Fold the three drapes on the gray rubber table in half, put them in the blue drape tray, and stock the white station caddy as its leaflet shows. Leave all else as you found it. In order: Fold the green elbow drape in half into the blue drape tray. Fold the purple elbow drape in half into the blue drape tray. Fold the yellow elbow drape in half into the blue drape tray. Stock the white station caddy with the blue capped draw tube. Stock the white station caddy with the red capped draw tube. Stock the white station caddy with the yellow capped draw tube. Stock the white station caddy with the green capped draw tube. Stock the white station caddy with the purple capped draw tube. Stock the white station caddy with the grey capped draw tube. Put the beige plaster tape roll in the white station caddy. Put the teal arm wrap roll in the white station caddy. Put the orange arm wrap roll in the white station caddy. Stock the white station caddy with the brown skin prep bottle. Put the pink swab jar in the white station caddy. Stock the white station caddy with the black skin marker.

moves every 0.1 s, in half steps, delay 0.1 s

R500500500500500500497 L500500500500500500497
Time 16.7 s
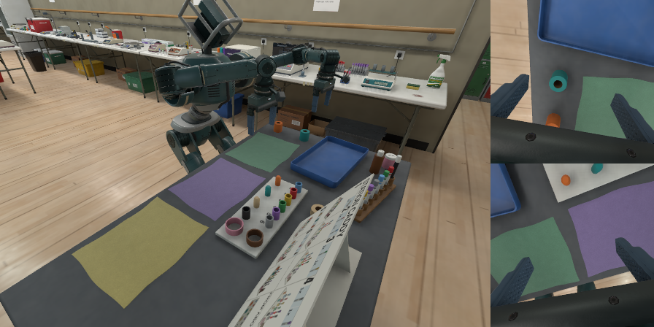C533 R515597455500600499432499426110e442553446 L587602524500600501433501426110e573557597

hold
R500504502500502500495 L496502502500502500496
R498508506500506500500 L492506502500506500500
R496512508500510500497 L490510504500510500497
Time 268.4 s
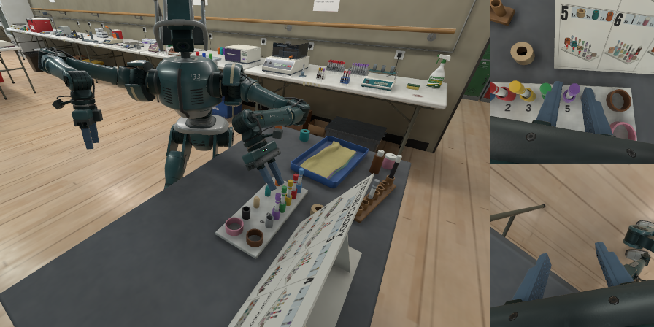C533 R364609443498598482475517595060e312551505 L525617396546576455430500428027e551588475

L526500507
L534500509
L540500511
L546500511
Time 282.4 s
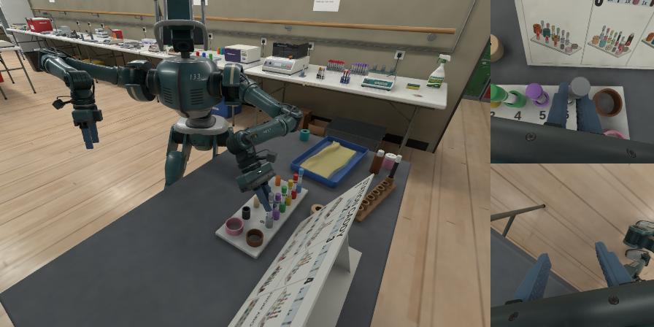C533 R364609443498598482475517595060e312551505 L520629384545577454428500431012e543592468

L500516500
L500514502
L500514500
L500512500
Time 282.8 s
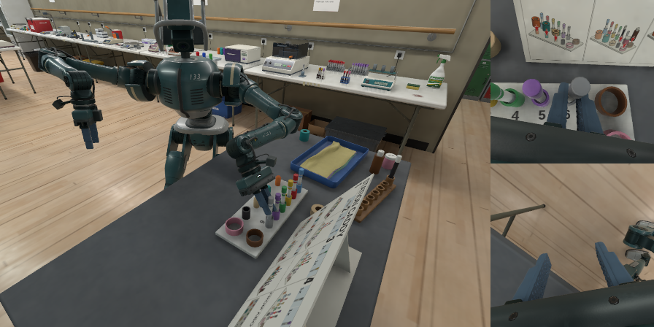C533 R364609443498598482475517595060e312551505 L520633385545577454428500431012e543594469

L500510500
L500508500
L500508500
L500508500
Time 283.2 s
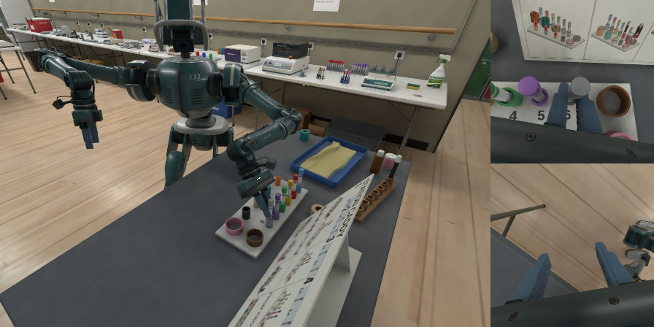C533 R364609443498598482475517595060e312551505 L520635384545577454428500431012e543595469

L500506500
L500504500
hold
L500502500
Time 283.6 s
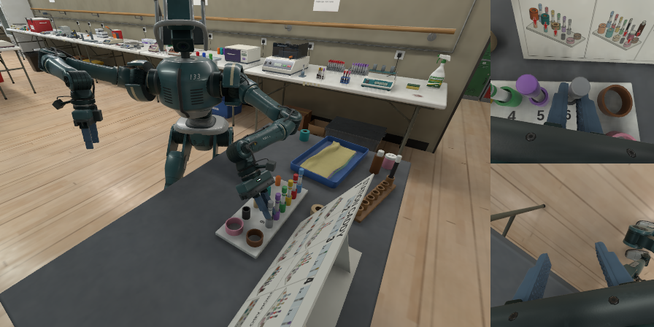C533 R364609443498598482475517595060e312551505 L520636384545577454428500431012e543595469

hold
hold
L500500500500500500515
hold
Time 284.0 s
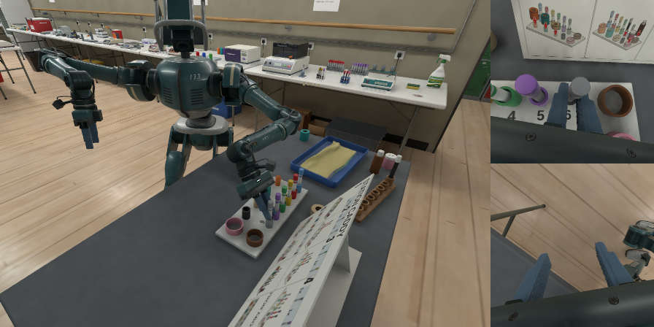C533 R364609443498598482475517595060e312551505 L520636384545577454428500431014e543595469

L500498500
hold
hold
hold
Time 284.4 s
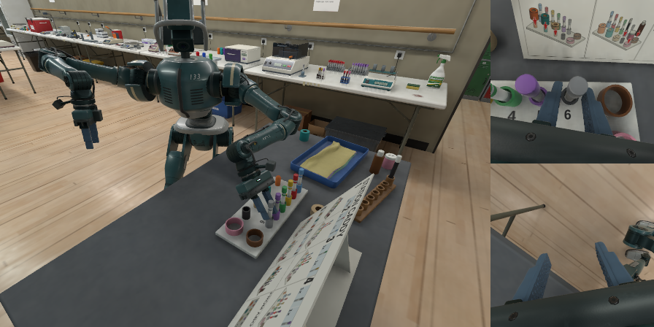C533 R364609443498598482475517595060e312551505 L520636384545577454428500431027e542595469

hold
hold
hold
L498496502
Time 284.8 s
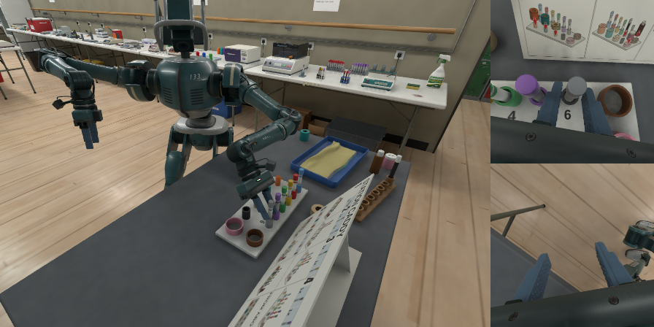C533 R364609443498598482475517595060e312551505 L520636384545577454428500431027e543595469

L496490506
L494484508
L490482510
L490480510
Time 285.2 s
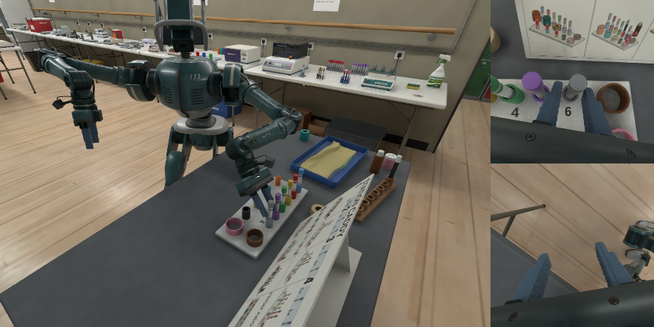C533 R364609443498598482475517595060e312551505 L519634386545576454428500431027e543595469

L490480510
L492482508
L494488506
hold
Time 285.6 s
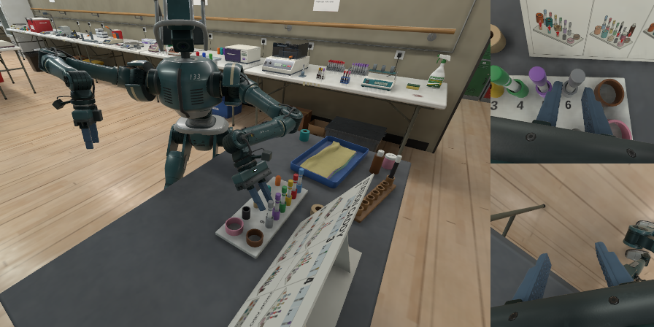C533 R364609443498598482475517595060e312551505 L517630388545576454428500431027e543594469

hold
L500500500
hold
L500498500
L500492500
L500486500
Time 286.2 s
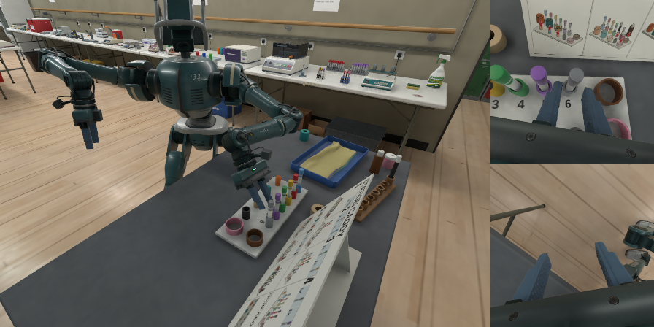C533 R364609443498598482475517595060e312551505 L516629388545576454428500431027e543593469

L502478500
L502470500
L502464500
L502464500
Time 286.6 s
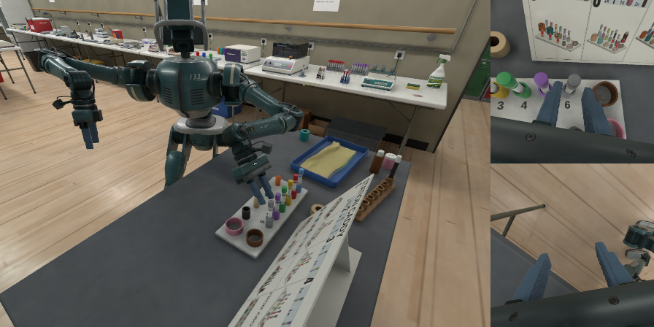C533 R364609443498598482475517595060e312551505 L517624388545576454428500431027e543592469

L504470500
L504478500500500502503e504484500
L508486502502502502500
L512492502504504502504
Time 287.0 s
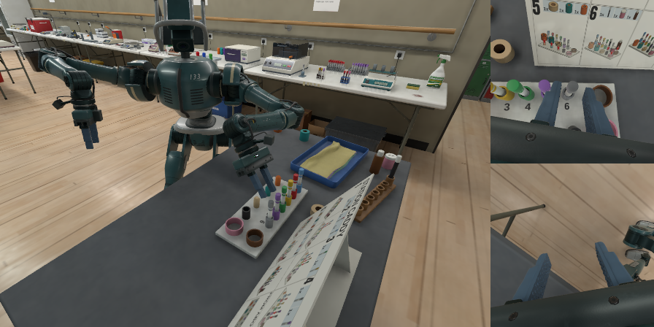C533 R364609443498598482475517595060e312551505 L518617388544577454428500431030e544589468

L518494505506510504500
L524496509508514506503
L528496513510518506500
L532498513514522508504
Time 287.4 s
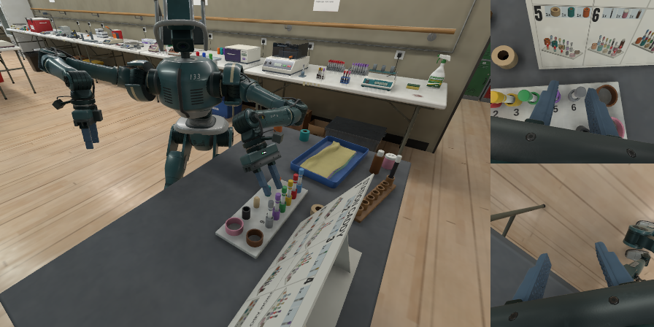C533 R364609443498598482475517595060e312551505 L522616390538581454422501437037e547587472

L538498515516524510500
L540498515516524510503
L542498515516526508500
L542500517518528509503
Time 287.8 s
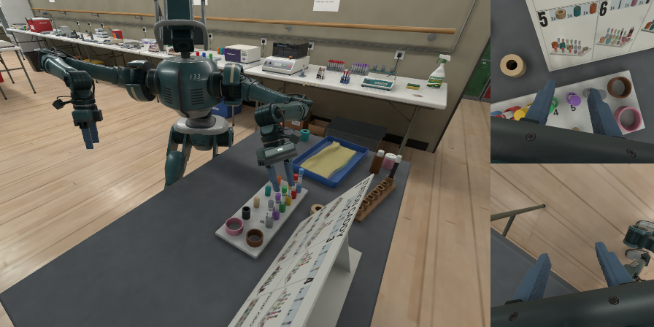C533 R364609443498598482475517595060e312551505 L530616393523588459412502453044e553585478

L542500517518528509500
L542498517516528508503
L540498515514528506500
L538500513514528504504
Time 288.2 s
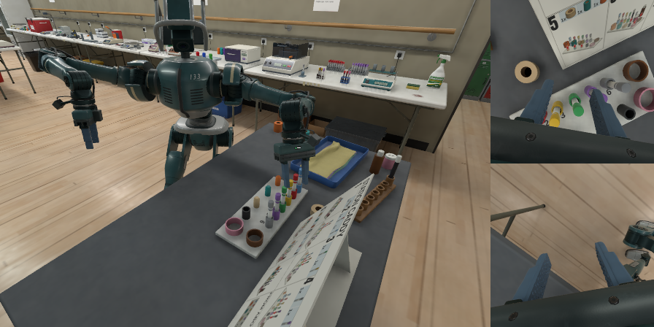C533 R364609443498598482475517595060e312551505 L540615397509594467404500474050e557584484

L536504511516528502500
L536508511516528502503
L538512511516530500500
L540514509516532498503
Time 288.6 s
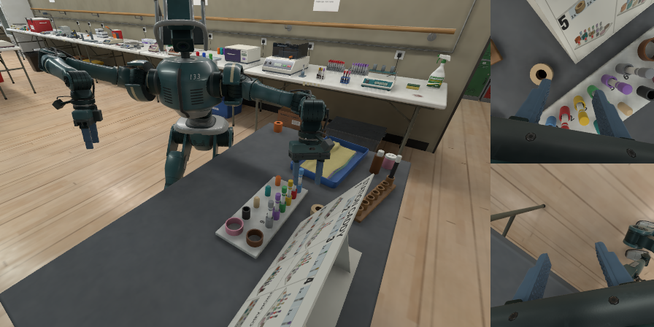C533 R364609443498598482475517595060e312551505 L548617399501597477400500495057e558583484

L540518509516532496500
L540520511516532496503
L536520509514530498500
L532522507512526498503
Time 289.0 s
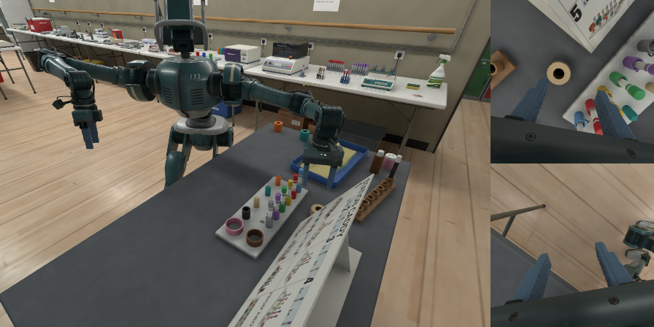C533 R364609443498598482475517595060e312551505 L557621401498599490402500520063e556583481

L524522505510522496500
L516522502508516496500
L510524500506510498500
L504526498504508498500
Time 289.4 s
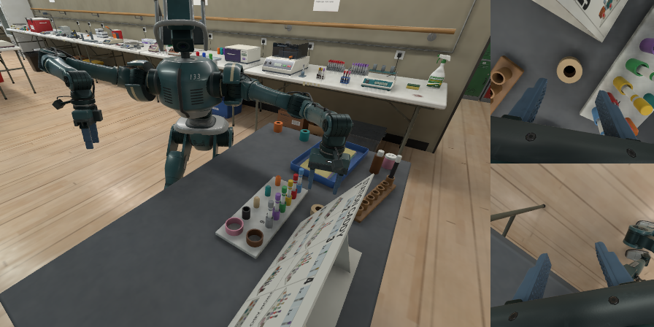C533 R364609443498598482475517595060e312551505 L561625402499600496406500533066e553583478

L502530498502506498500
L502532498502504498500
L502534498502504498500e498502500
L502532500e500504500
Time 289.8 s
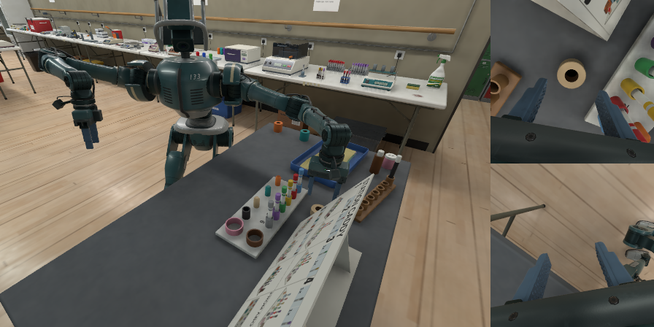C533 R364609443498598482475517595060e312551505 L562632401500600499408500538066e552585476

L502528500500504500500
L500526500
L500520498
L502512500
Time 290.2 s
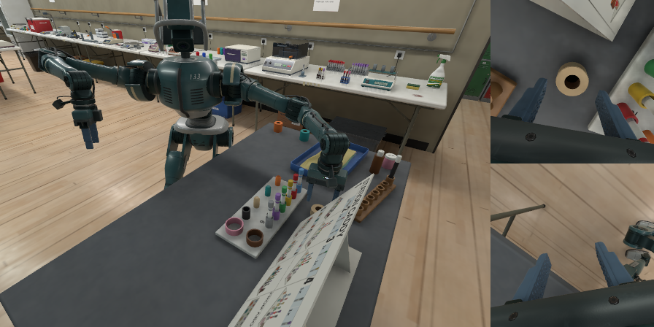C533 R364609443498598482475517595060e312551505 L562639401500600500409500541066e552586476

L502506500
hold
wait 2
L500502500
L500504500
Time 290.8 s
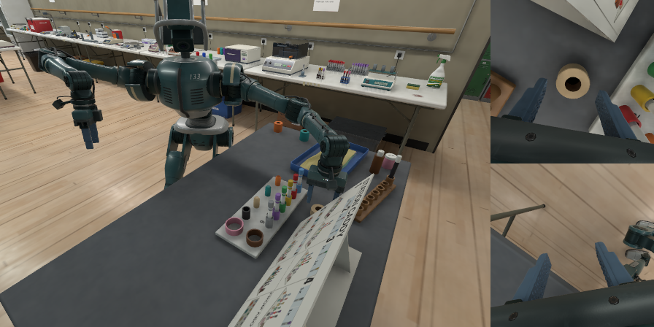C533 R364609443498598482475517595060e312551505 L562640401500600500409500540066e551587476

L498508500
L498510500
L500514500
L500516500
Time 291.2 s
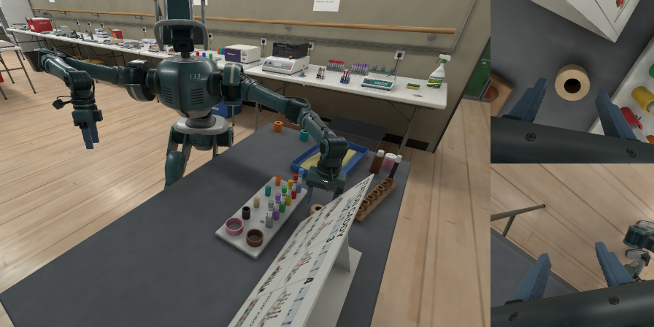C533 R364609443498598482475517595060e312551505 L562641401500600500409500541066e551588476

L500518502
L500518502
L500516500
L500516500
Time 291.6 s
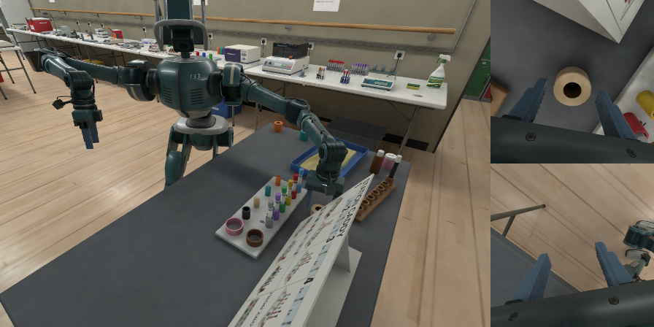C533 R364609443498598482475517595060e312551505 L562645402500600500409500540066e551589477

L500514500
L500512500
L498508500
L498506500
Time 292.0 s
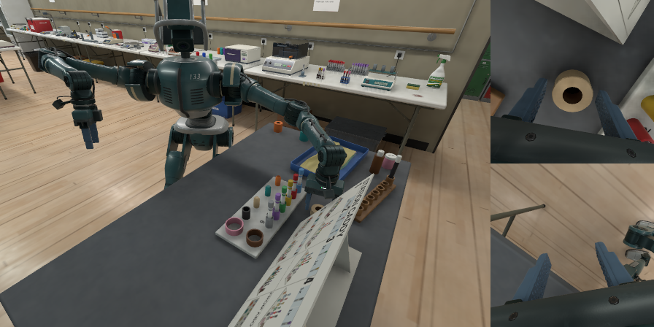C533 R364609443498598482475517595060e312551505 L562648402500600500409500540066e551590476

hold
hold
hold
L500500500502502498497
hold
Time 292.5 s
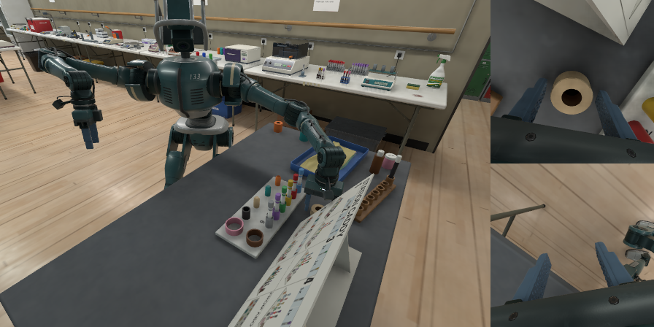C533 R364609443498598482475517595060e312551505 L562649402500600500409500540066e551591476

L500500500500500500497
hold
L502500500500500500497
L500500500500500500500
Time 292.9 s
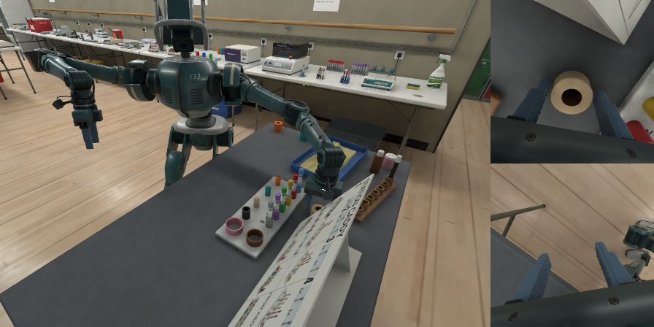C533 R364609443498598482475517595060e312551505 L562649402500600500409500541060e551591476

L500500500500500500497
hold
L500500500500500500497
hold
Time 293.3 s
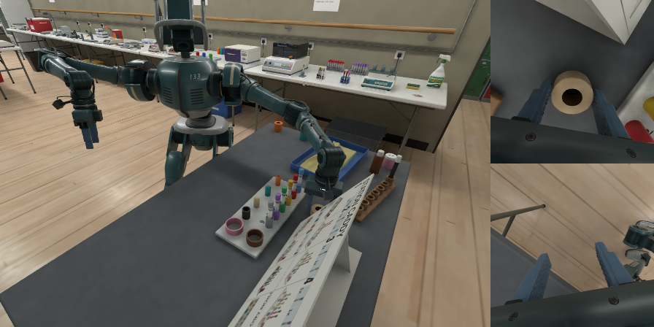C533 R364609443498598482475517595060e312551505 L562649402500600500409500541054e551591476

L500500500500500500497
hold
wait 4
L500496500
L500490500
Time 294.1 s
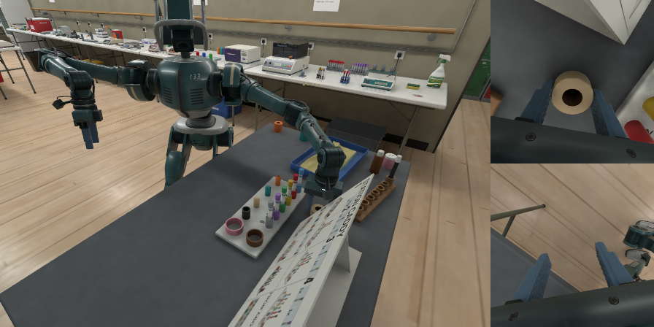C533 R364609443498598482475517595060e312551505 L562649402500600500409500541049e551591476

L500480500
L498474500
L498468502500498500500
L498464502
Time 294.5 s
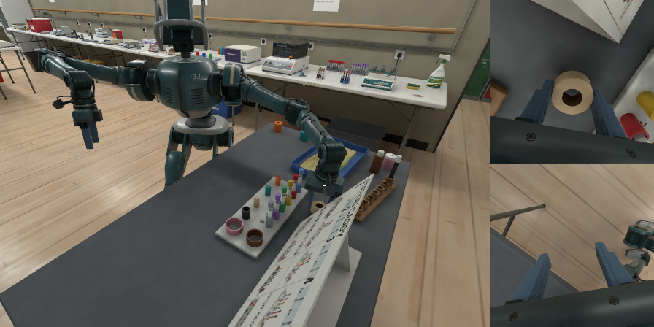C533 R364609443498598482475517595060e312551505 L562644402500600500409500541049e551589476

L500458502
L498456500
L496456502500498500500
L496456502
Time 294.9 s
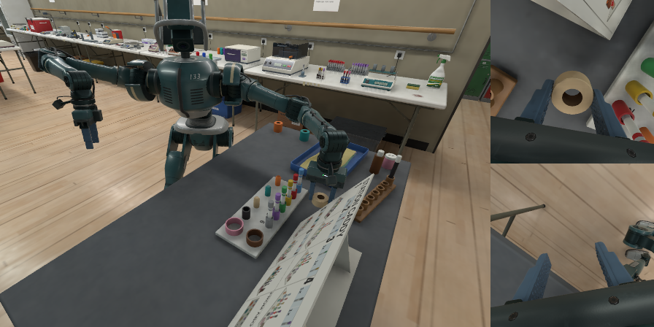C533 R364609443498598482475517595060e312551505 L561635402500600500408500540049e552586477

L498456502
L496460502500498502500
L496464504
L496470504500496500500
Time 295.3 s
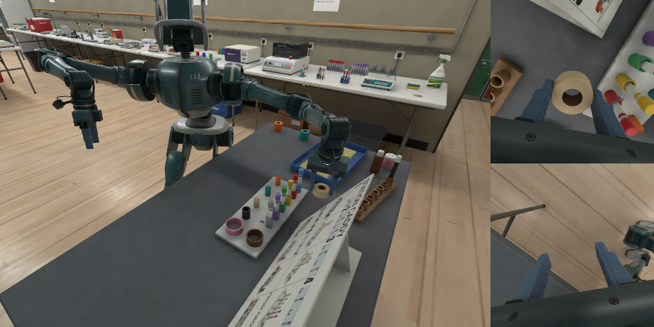C533 R364609443498598482475517595060e312551505 L561626403500600500408500539049e552583477

L494472504500494500500e504484504
L488474506500490500500
L482476507500484500500
L476478507502478500500
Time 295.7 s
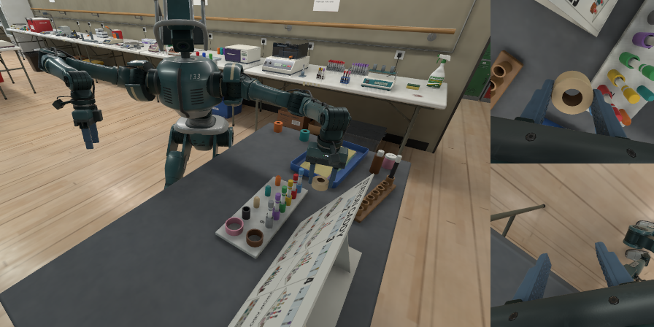C533 R364609443498598482475516595060e312551505 L559619404500600500405500533049e553581477

L472478509502476500500
L468480509500474500500
L468486509500472500500
L466494509500472502500
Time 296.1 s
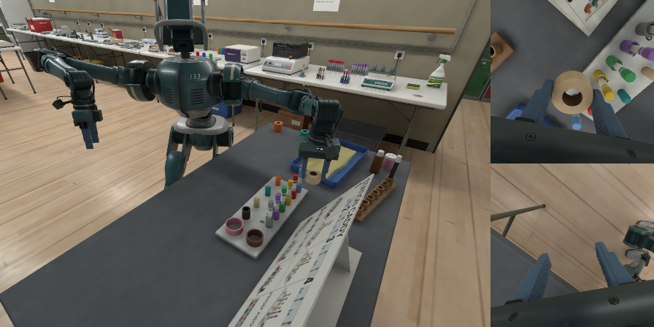C533 R364609443498598482475517595060e312551505 L552615406501600500401501514049e554580478

L462498507500472502500
L460498505500470500500
L454500503500468500500
L450500503500468500500
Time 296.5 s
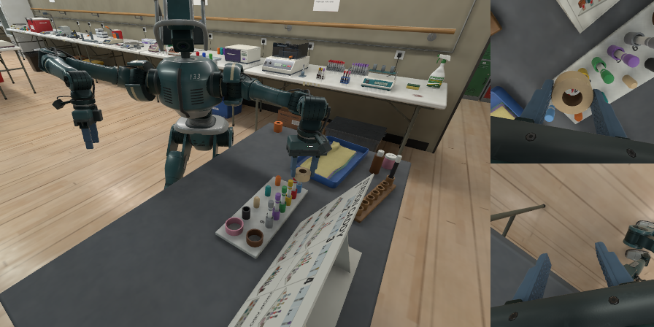C533 R364609443498598482475517595060e312551505 L544614407500600500400500491049e554581479

L446500502502466500500
L444500500502466502500
L442502498500466502500
L446502498500466500500
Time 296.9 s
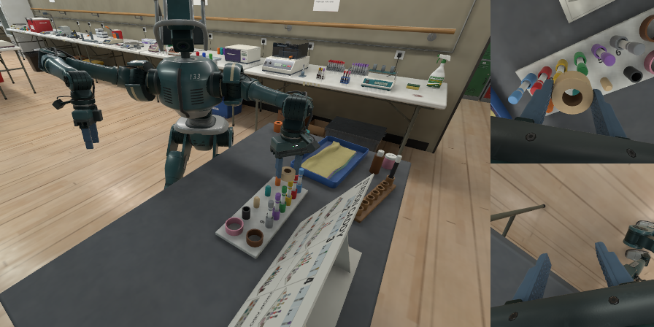C533 R364609443498598482475517595060e312551505 L532614408500600500406500466049e553582477

L450500499500468500500
L454500499500472500500e488496486
L462500499500476502500
L470500499500478502500
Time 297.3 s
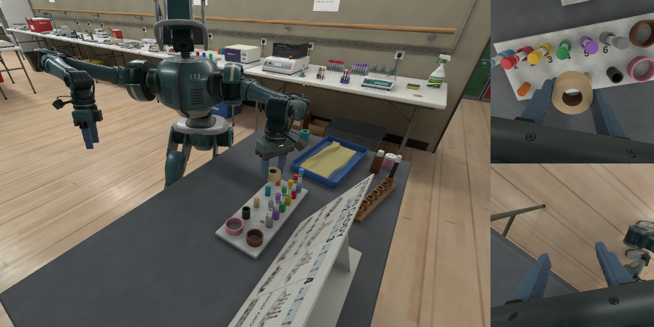C533 R364609443498598482475517595060e312551505 L521615407500600500416500445049e550583474

L478504499500480500500e496496496
L482508499500482500500e498488496
L484512500500484500500
L486516500500486500500
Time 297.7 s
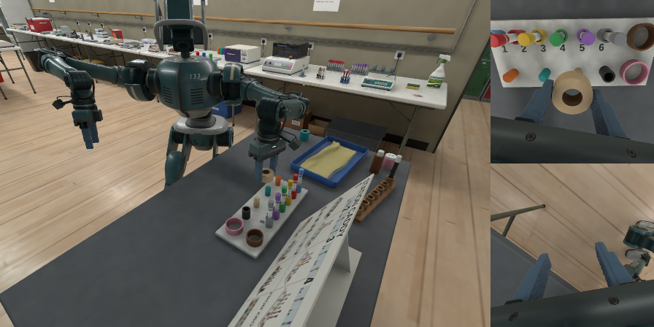C533 R364609443498598482475517595060e312551505 L516616407500600500426500433049e549582472

L486522498500486500500
L486524498500486500500
L488526500500486500500
L490528500500488500500
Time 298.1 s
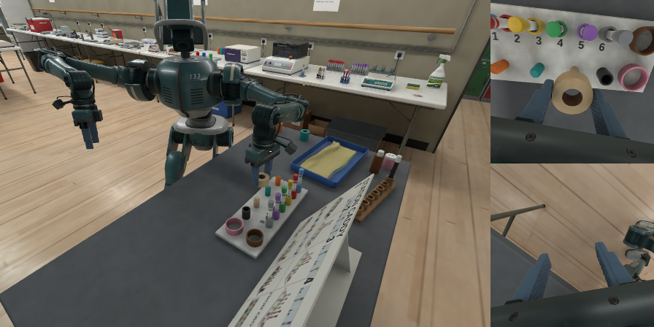C533 R364609443498598482475517595060e312551505 L513621407500600500433500425049e548583472

L490526500500490500500
L492524500500490500500
L494522500500492500500
L494518500500494500500
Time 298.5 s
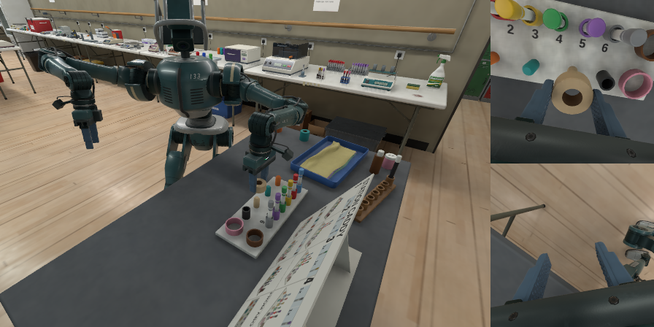C533 R364609443498598482475517595060e312551505 L511626407500600500440500420049e547586472

L496512500500496500500
L498508500500496500500
hold
hold
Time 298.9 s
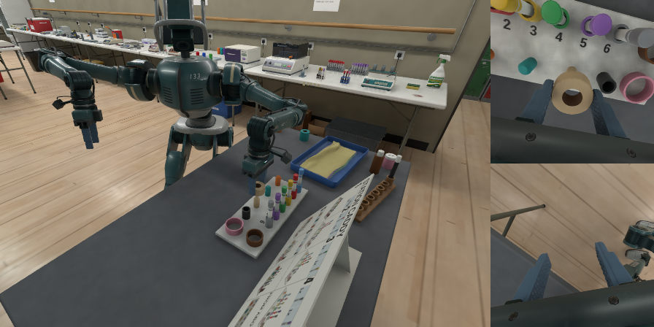C533 R364609443498598482475517595060e312551505 L510629407500600500443501418049e547587472

hold
L500504500
L500510500
L500518500
L500522502
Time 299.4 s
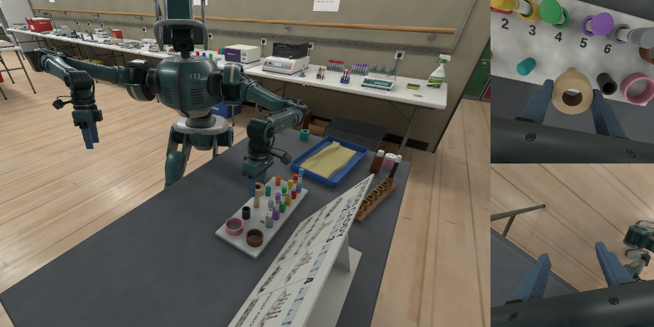C533 R364609443498598482475517595060e312551505 L510630407500600500443500418049e547588472

L500522502
L500520500
L500516500
L500514500
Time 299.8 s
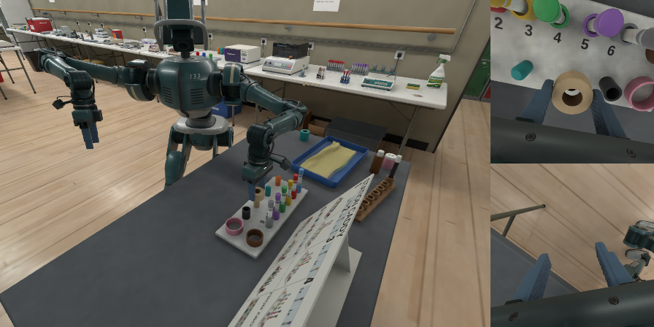C533 R364609443498598482475517595060e312551505 L510635407500600500443500418049e547589472

L500512500
L500512500
L500512500
L500512500
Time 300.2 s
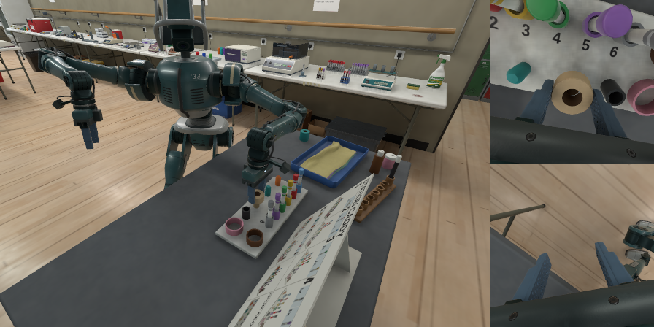C533 R364609443498598482475517595060e312551505 L510638407500600500443500418049e547590472

L500514500
L500516500
L500516500
L500516500
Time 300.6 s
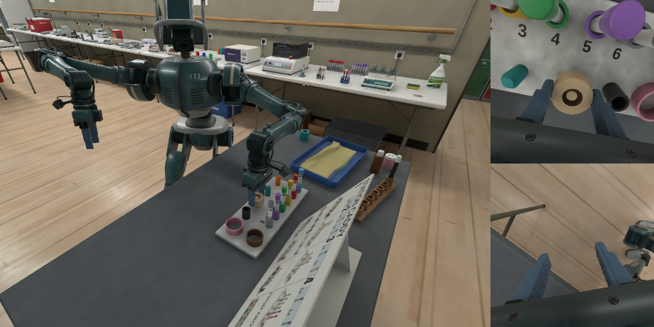C533 R364609443498598482475517595060e312551505 L510641407500600500443500418049e547592473

L500516500
L500516500
L500512500
L500508500
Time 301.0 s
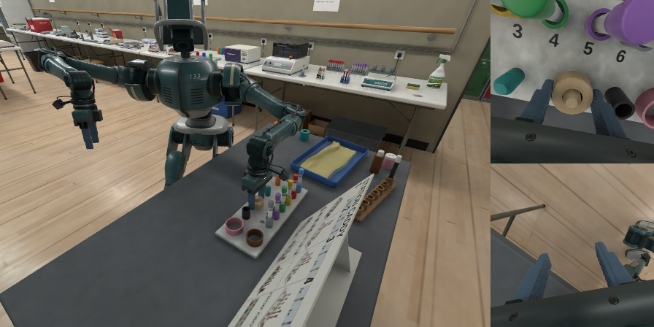C533 R364609443498598482475517595060e312551505 L510645407500600500443500418049e547593473

hold
hold
hold
L500498500500500500508
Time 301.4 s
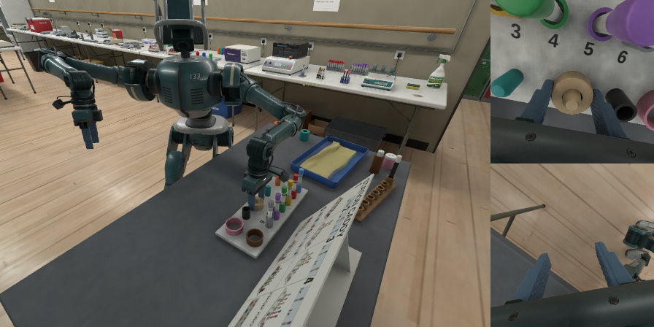C533 R364609443498598482475517595060e312551505 L510645407500600500443500418049e547593473

hold
L500500500
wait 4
L500498500
L500494500
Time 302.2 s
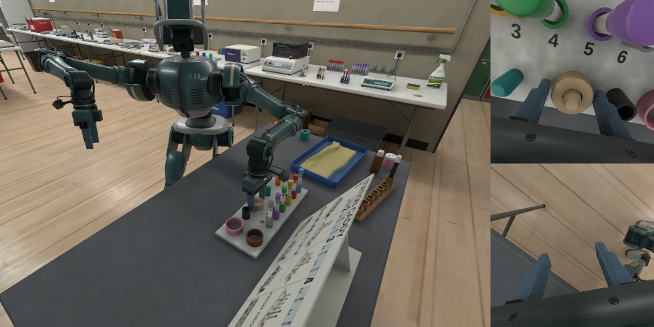C533 R364609443498598482475517595060e312551505 L510645407500600500443500418057e547593473

L500486500
L500476500
L500466500
L500462500e502480496
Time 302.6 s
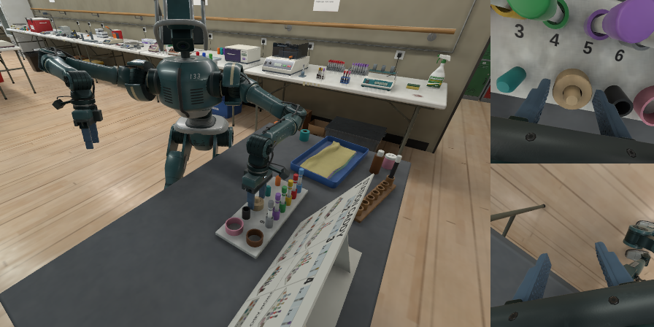C533 R364609443498598482475517595060e312551505 L510642407500600500443500418057e547592473

L500460500
L500464504500502500504
L498468512500504500500
L495468522500506500504
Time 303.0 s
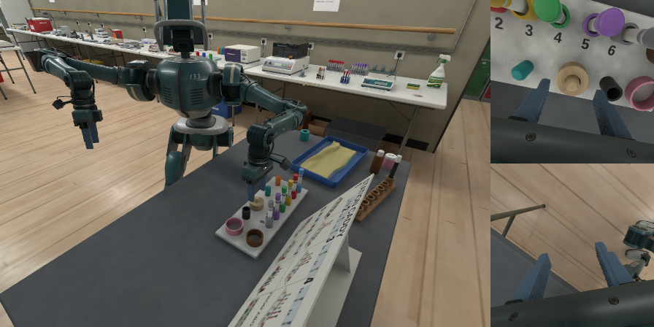C533 R364609443498598482475516595060e312551505 L510634408500600500442500419061e548589472

L493468532500508500500
L491472538500510500503
L491474540500510500500
L493478534500510500504
